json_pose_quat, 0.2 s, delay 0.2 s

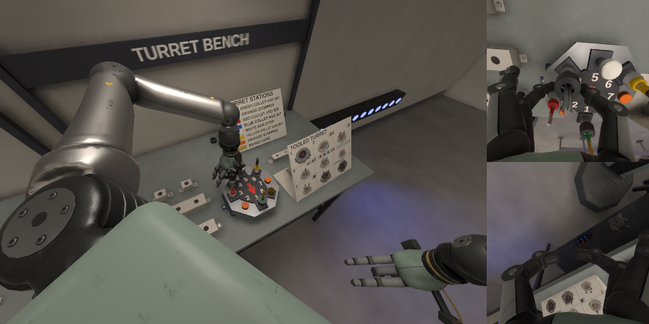R 372 -263 202, -3 5 -100, -51 86 6, 18, tips 0 -19 129, 23 102 129, 0 17 131, -23 102 129. L 454 316 144, -1 1 -100, 86 -51 -1, 33, tips 0 26 144, 23 -80 145, 0 -25 146, -23 -80 145. Base. Head 32 50. Camera 120 41 747, 54 34 -77, 54 -84 0
{"right": {"position": [0.372, -0.263, 0.202], "rotation": [0.007, 0.265, -0.964, -0.030], "gripper": 0.018, "thumb": [0.000, -0.019, 0.129], "index": [0.023, 0.102, 0.129], "middle": [0.000, 0.017, 0.131], "ring": [-0.023, 0.102, 0.129]}, "left": {"position": [0.454, 0.316, 0.144], "rotation": [0.007, -0.868, -0.496, 0.001], "gripper": 0.033, "thumb": [0.000, 0.026, 0.144], "index": [0.023, -0.080, 0.145], "middle": [0.000, -0.025, 0.146], "ring": [-0.023, -0.080, 0.145]}, "base": [0.000, 0.000, 0.000], "head": [0.566, 0.872]}

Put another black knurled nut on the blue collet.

{"right": {"ring": [-0.023, 0.103, 0.129]}, "left": {"position": [0.454, 0.316, 0.136], "rotation": [0.011, -0.868, -0.496, 0.002], "gripper": 0.019, "thumb": [0.000, -0.006, 0.129], "middle": [0.000, 0.021, 0.119]}}
